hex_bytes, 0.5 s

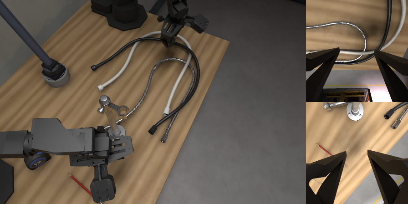R -114 614 171, 5 99 15, 98 -8 20, 40. L 81 619 613, 3 100 5, 44 -6 90, 66. Camera 781, 1 87 49, 100 -1 0

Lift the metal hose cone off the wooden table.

75DC35AD773E8B5C6964D800800800800800800000
